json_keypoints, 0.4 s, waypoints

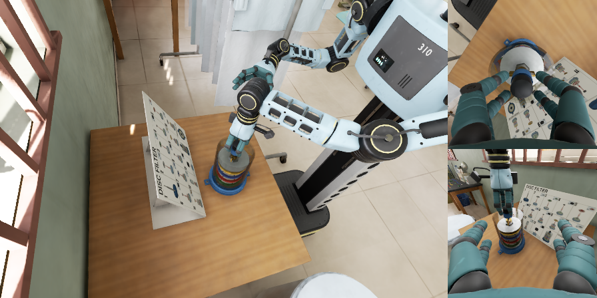R 457 -178 299, 70 65 -29, 68 -73 0, 110, tips 19 -63 131, 19 63 131, -19 63 131, -19 -63 131. L 555 3 238, 0 0 -100, 71 71 0, 40, tips 19 28 131, 19 -28 131, -19 -28 131, -19 28 131. Base. Camera 808 396 848, -27 -52 -81, -95 28 13
{"right": {"points": [372.9, -256.5, 334.0, 412.1, -130.7, 298.8, 501.1, -225.4, 299.2], "thumb": [18.6, -62.9, 130.9], "index": [18.6, 63.3, 130.9], "middle": [-18.6, 62.8, 131.4], "ring": [-18.6, -62.6, 131.3]}, "left": {"points": [555.8, 2.4, 358.1, 576.9, 23.9, 238.1, 534.1, -18.8, 238.1], "thumb": [18.7, 28.1, 131.1], "index": [18.6, -28.5, 130.9], "middle": [-18.6, -28.0, 131.0], "ring": [-18.6, 28.2, 130.7]}, "base": [0.0, 0.0, 0.000]}

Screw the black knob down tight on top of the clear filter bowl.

{"right": {"points": [373.0, -256.8, 334.0, 412.4, -131.3, 298.6, 501.0, -225.5, 299.3], "thumb": [18.6, -62.6, 130.7], "index": [18.6, 63.2, 130.4], "middle": [-18.6, 62.5, 131.4], "ring": [-18.6, -62.3, 131.4]}, "left": {"points": [556.1, 2.7, 357.8, 550.7, 32.5, 237.8, 561.3, -27.2, 237.8], "thumb": [18.7, 27.9, 130.7], "index": [18.6, -28.9, 130.8], "middle": [-18.6, -27.9, 131.0]}, "base": [0.2, 0.0, 0.000]}
